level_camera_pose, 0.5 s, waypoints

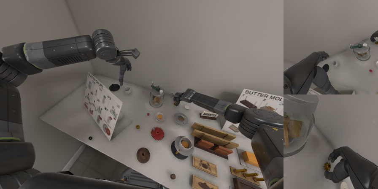R 292 628 511, 0 100 0, 9 0 100, 36, tips 15 21 124, 24 72 125, 7 72 126, -10 40 66, -22 39 60. L -89 308 438, 0 100 0, -20 0 -98, 96, tips 15 22 118, 21 -116 118, 4 -116 120, -13 -116 116, -28 -114 95. Base. Head 7 46. Camera 651, 0 72 69, 100 0 0
R573657378500600500509500600036t500500500i500500500m500500500r500500500l500500500 L478577359500600500480500402096t500500500i500500500m500500500r500500500l500500500 B500500500 E500500

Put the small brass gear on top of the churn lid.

R573657378500600500509500600022t500508500i500493500m500491500 E500499
